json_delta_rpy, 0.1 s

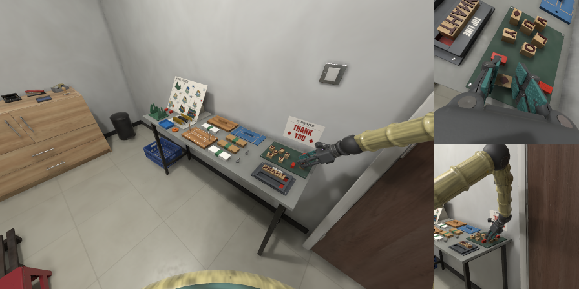R 744 -488 44, 35 54 -77, 84 -55 0, 32. Base. Camera 137 -3 641, 79 -2 -61, -2 -100 0

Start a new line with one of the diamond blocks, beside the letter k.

{"arm": {"position": {"x": -2.1, "y": 8.0, "z": 9.5}, "rotation": {"roll": -0.2, "pitch": -0.2, "yaw": -0.3}, "grip": 0.20}}
